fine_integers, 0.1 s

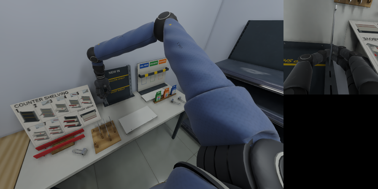R 853 -70 142, 6 8 -100, -7 100 7, 0, tips 0 -10 175, 15 9 178, -15 8 177. Base. Camera 134 -46 656, 69 -38 -61, -48 -88 0
85339,-6984,14229,-1038,30717,1134,0,0,-1013,17541,1517,900,17756,-1517,845,17733,0,0,0

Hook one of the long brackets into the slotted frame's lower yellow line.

85338,-7029,13802,-1042,30717,1133,0,0,1067,16454,1517,-996,16856,-1517,-817,16929,-3,-2,-2
